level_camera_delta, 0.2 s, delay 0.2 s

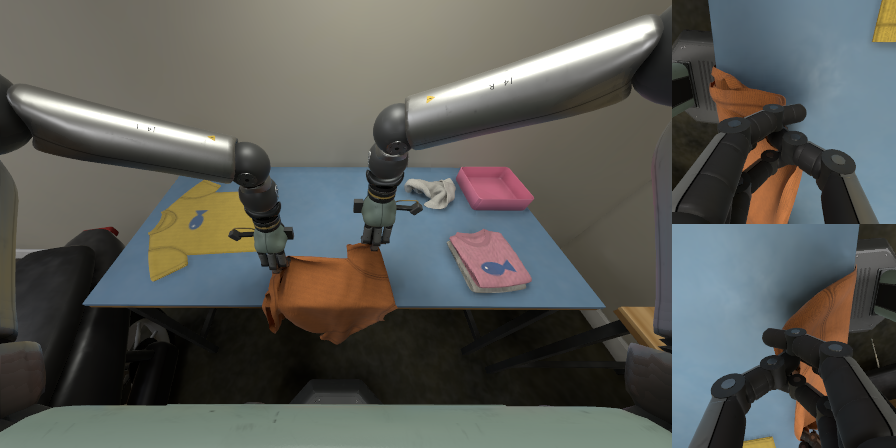R 97 473 357, -1 100 -8, -1 -8 -100, 0, tips 0 5 139, 23 -8 140, 0 17 150, -23 -9 140. L -156 533 326, 0 100 -8, 0 8 100, 0, tips 0 -6 140, 23 9 140, 0 -17 150, -23 8 141. Base. Head 0 49. Camera 602, 0 75 66, 100 0 0

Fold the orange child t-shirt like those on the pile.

R501512550506500500500t500513490i500500500m500473489r500500500 L500506537506500500500t500486490i500500500m500528489r500501499 B500500500 E501500
